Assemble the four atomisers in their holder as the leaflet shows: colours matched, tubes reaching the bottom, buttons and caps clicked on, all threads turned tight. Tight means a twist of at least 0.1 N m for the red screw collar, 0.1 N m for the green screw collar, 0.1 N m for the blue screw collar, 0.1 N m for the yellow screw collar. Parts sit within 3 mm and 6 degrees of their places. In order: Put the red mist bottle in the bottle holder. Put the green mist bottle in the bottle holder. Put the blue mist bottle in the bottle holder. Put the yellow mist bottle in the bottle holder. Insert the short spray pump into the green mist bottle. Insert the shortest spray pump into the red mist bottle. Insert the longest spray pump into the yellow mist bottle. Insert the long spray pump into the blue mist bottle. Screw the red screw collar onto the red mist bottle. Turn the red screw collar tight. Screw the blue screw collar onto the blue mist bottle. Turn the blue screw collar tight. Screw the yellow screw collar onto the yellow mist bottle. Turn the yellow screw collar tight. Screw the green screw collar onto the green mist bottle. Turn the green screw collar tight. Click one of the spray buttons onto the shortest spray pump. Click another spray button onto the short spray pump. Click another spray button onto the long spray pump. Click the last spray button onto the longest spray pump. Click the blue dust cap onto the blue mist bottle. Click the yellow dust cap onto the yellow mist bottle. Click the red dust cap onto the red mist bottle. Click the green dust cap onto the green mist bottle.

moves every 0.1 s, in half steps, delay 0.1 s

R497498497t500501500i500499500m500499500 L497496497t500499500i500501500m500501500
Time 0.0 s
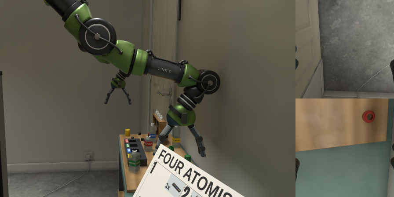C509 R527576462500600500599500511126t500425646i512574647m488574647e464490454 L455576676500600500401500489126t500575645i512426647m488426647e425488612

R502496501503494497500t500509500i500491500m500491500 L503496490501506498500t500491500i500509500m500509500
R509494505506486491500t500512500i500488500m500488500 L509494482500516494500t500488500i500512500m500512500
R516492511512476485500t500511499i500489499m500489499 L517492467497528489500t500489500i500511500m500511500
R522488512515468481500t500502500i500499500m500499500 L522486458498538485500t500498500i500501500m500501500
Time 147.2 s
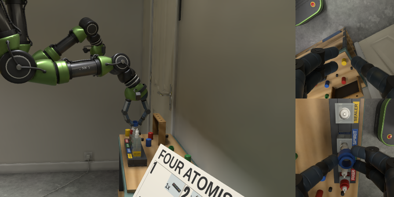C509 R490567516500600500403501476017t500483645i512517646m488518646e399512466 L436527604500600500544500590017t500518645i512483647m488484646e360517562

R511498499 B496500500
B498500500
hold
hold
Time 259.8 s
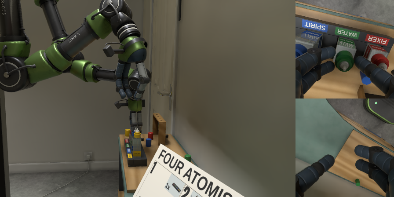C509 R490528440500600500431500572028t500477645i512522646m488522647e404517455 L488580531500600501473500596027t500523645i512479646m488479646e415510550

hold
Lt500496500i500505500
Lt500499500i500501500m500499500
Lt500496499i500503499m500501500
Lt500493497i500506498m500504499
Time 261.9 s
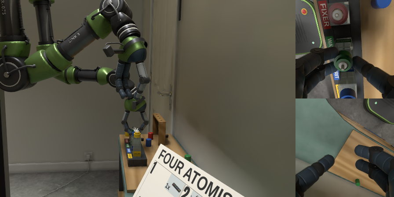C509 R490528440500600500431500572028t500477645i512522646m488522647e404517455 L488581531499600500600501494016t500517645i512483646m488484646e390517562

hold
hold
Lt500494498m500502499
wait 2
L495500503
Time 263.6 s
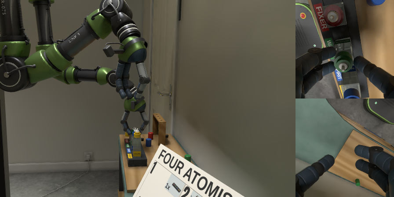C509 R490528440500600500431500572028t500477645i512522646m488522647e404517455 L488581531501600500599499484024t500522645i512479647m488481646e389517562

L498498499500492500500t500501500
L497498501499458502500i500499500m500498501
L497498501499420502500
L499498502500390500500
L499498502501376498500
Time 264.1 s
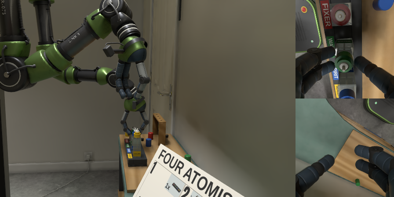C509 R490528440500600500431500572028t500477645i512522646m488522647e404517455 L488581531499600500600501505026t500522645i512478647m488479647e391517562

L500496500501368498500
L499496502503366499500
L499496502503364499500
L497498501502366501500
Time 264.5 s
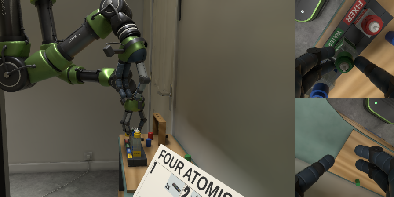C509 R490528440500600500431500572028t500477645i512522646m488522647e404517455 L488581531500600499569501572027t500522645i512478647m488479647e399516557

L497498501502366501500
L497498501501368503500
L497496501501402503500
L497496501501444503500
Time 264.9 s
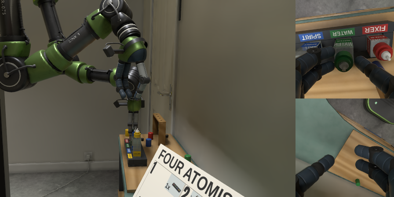C509 R490528440500600500431500572028t500477645i512522646m488522647e404517455 L488581531501600500497500600027t500522645i512478647m488479647e411512551

hold
hold
hold
hold
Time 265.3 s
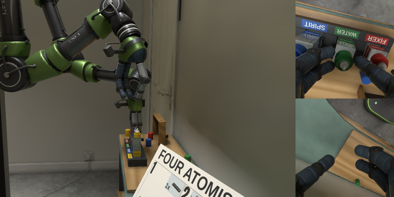C509 R490528440500600500431500572028t500477645i512522646m488522647e404517455 L488580531500600501473499596027t500522645i512478647m488479647e415510550

Lt500495500i500506500m500505500
hold
Lt500495500m500505500
Lt500497499i500503499m500503499
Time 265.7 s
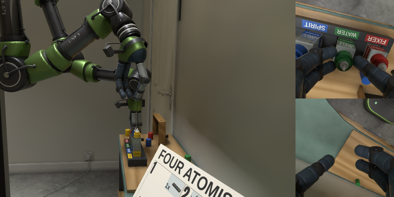C509 R490528440500600500431500572028t500477645i512522646m488522647e404517455 L488580531500600500473500596020t500519646i512482647m488482647e415510550

Lt500493497i500505498m500505498
Lt500491496i500507497m500506497
L497500501500514500500t500492497m500506498
L497500501498548499500t500491497i500508497m500508498
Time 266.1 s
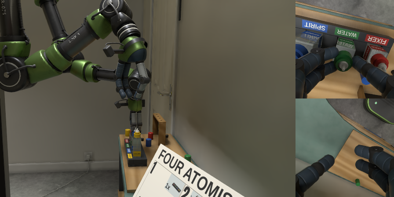C509 R490528440500600500431500572028t500477645i512522646m488522647e404517455 L488580531500600500473500596016t500517645i512483647m488484646e415510550

L497500501498582499500t500491497i500509497
L497498501500602500500
L497498501501610498500
L499498502501612498500
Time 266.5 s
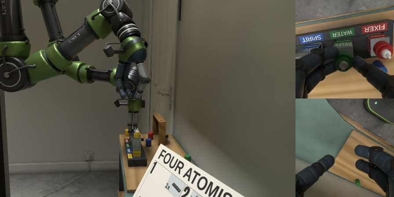C509 R490528440500600500431500572028t500477645i512522646m488522647e404517455 L488580531499600499519501598016t500517645i512483646m488484646e409513552

L499498502501612498500
L500498500501612498500
L498500499501612498500
L498500499499612497500
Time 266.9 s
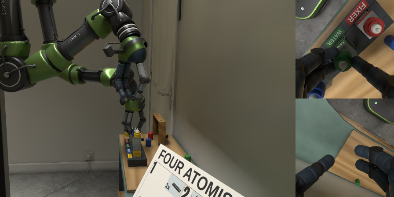C509 R490528440500600500431500572028t500477645i512522646m488522647e404517455 L488580531499600500570501571016t500517645i512483646m488484647e399515557

L497500501499612497500
L499498502499612497500
L500498500499598497500
L502498501499562497500
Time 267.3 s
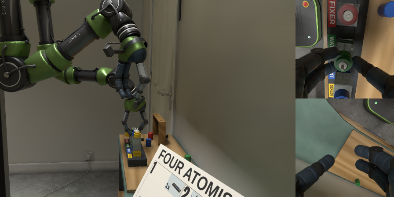C509 R490528440500600500431500572028t500477645i512522646m488522647e404517455 L488581531499600501600501504016t500517645i512483646m488484647e391517561

L500498500499530497500
hold
hold
hold
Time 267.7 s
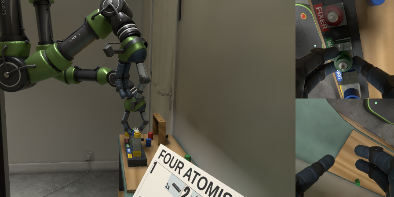C509 R490528440500600500431500572028t500477645i512522646m488522647e404517455 L488580531500600501599500484016t500517645i512483646m488484646e390517562

Lt500492498i500507498m500506498
Lt500497499i500503499m500503499
Lt500501500i500499500m500499500
Lt500502500i500498500m500498500
Lt500503500i500497500m500497500
Li500497500m500497500
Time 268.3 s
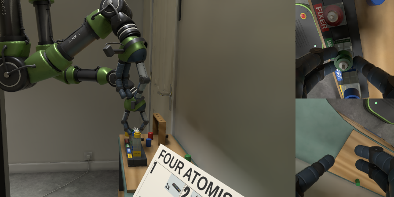C509 R490528440500600500431500572028t500477645i512522646m488522647e404517455 L488580531500600500599500484020t500519645i512481647m488482647e389517562

hold
Lm500498500
L497500501500496500500t500501500m500498500
L497500501500466500500
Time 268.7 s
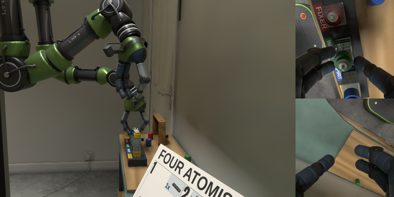C509 R490528440500600500431500572028t500477645i512522646m488522647e404517455 L488580531500600500599500484025t500521645i512479647m488479647e389517562

L497500501499428502500t500501500
L497498501500394500500
L499496502501376498500t500501500i500499500
L502496501501368498500
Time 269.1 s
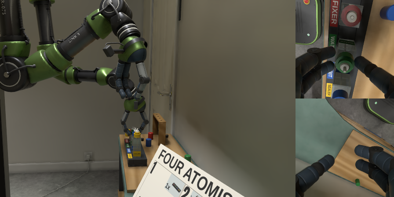C509 R490528440500600500431500572028t500477645i512522646m488522647e404517455 L488581531499600500596501527026t500522645i512479647m488478647e392517561

L502496501501366498500
L499496502503366499500
L497496501502366501500
L496498501502364501500
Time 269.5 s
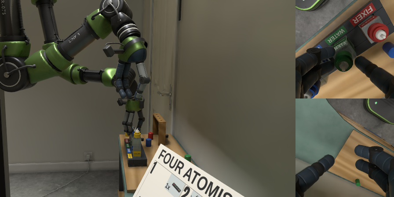C509 R490528440500600500431500572028t500477645i512522646m488522647e404517455 L488581531500600499549500587027t500523645i512478647m488478647e401515556

L496498501502366501500
L495498503501394503500
L497496503501436503500
hold
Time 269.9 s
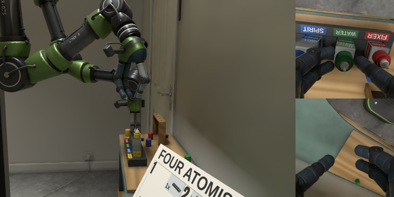C509 R490528440500600500431500572028t500477645i512522646m488522647e404517455 L488580531501600500479500598027t500523645i512478647m488478647e413511550

L497498501
hold
hold
hold
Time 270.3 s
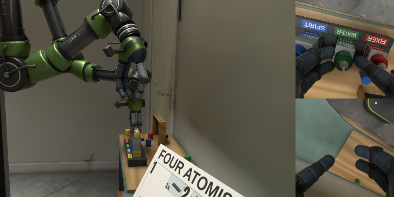C509 R490528440500600500431500572028t500477645i512522646m488522647e404517455 L488580531500600501473500596027t500523645i512478647m488478647e415511550

hold
hold
L498498499
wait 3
Lt500495500i500505500m500505500
hold
Li500505500m500505500
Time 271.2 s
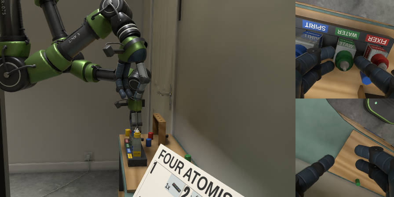C509 R490528440500600500431500572028t500477645i512522646m488522647e404517455 L488580531500600500473500596027t500523645i512478647m488478647e415510550

Li500502499m500502499
Lt500494498i500505498m500505498
Lt500490496i500507497m500507497
L499500502500508500500t500490496i500507498m500507498
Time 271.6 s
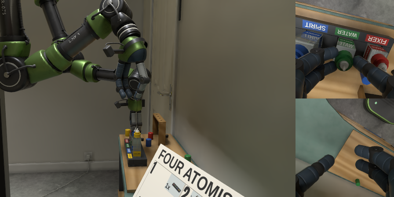C509 R490528440500600500431500572028t500477645i512522646m488522647e404517455 L488580531500600500473500596018t500519645i512483646m488483646e415510550

L499500502498540499500i500508498m500508498
L499500502498576499500
L497498501500600500500
L497498501503610499500
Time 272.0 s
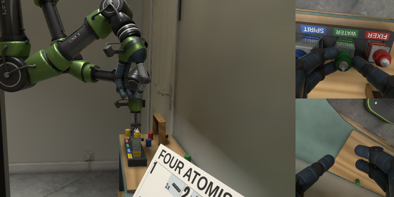C509 R490528440500600500431500572028t500477645i512522646m488522647e404517455 L488580531500600499492501600016t500517644i512483646m488484646e412512551

L497498501501612498500
L499498502501612498500
L499500502501612498500
L500500500501612498500
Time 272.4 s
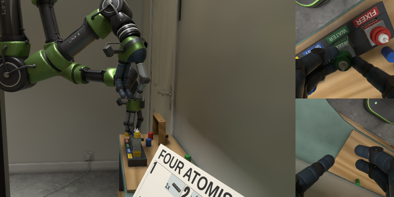C509 R490528440500600500431500572028t500477645i512522646m488522647e404517455 L488580531499600500548500588016t500517644i512483646m488484646e402515555

L498500499501612498500
L498498499499610497500
L497498501499610497500
L500498500499602497500
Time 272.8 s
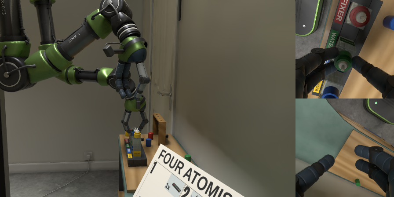C509 R490528440500600500431500572028t500477645i512522646m488522647e404517455 L488581531499600500595501531016t500517644i512483646m488484646e393516560

L501498503499570497500
L501498503499536497500
hold
hold
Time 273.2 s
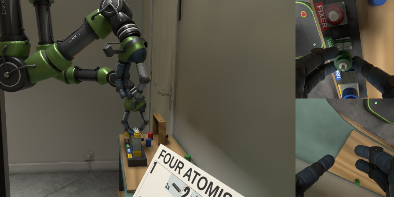C509 R490528440500600500431500572028t500477645i512522646m488522647e404517455 L489580531500600500599500485016t500517644i512483646m488484646e390517562

hold
hold
Lt500496499i500504499m500503499
Lt500501500i500499500m500499500
Lt500502500i500498500m500498500
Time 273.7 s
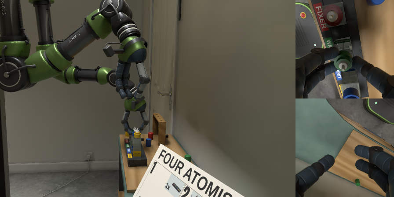C509 R490528440500600500431500572028t500477645i512522646m488522647e404517455 L489580531500600500599500484016t500517645i512483646m488484646e390517562

Lt500502500i500497500m500497500
Lt500502500i500497500m500497500
hold
hold
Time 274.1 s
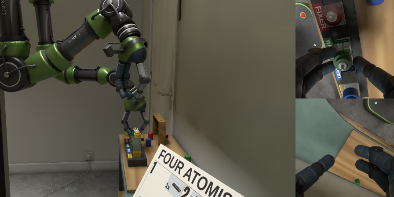C509 R490528440500600500431500572028t500477645i512522646m488522647e404517455 L489580531500600500599500484022t500520645i512480647m488481647e390517562

Li500499500m500499500
L497500501502476501500t500501500m500499500
L496500501502436501500m500499500
L497498501500400500500t500502501
